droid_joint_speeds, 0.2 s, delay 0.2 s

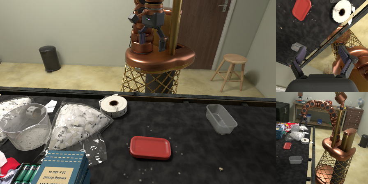R joints -46 8 -3 17 6 29 49, 372 395 370, 0 0 -100, 0 -100 0, 96. Torso joints 578. Camera 851 847 608, -55 -61 -57, -75 67 1

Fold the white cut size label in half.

[0.15, -0.01, 0.05, 0.06, -0.09, -0.07, -0.08, 0.16, 0.000]
